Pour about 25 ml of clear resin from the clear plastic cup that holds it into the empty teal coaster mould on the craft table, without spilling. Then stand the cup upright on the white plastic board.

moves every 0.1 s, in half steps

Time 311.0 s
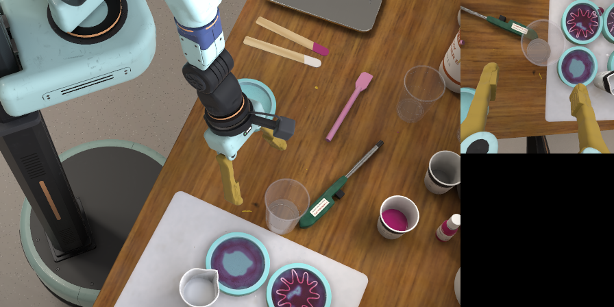C566 R519768363534591475440501420100e485666387

R506510496495500496500
R513520492491500489500
R522532484489500484500
R530542479485500480500
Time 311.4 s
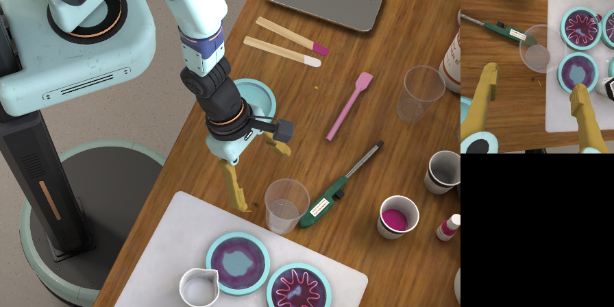C566 R522772361540587470440500420100e489671385

R537548472483500475492
R539546471483500475500
R537538472484500480482
R530526479488500485500
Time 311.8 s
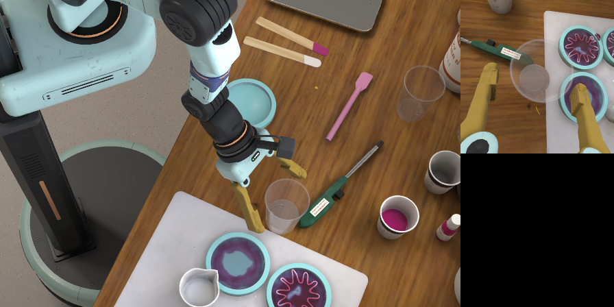C566 R529781355552576462440501420100e496686380

R522518484493500489500
R511510491496500494500
R504504495
hold
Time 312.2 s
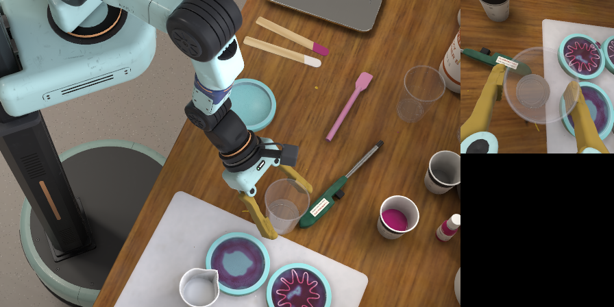C566 R533784353557571458440500420082e497691379

R500500500500500500474
hold
hold
hold
hold
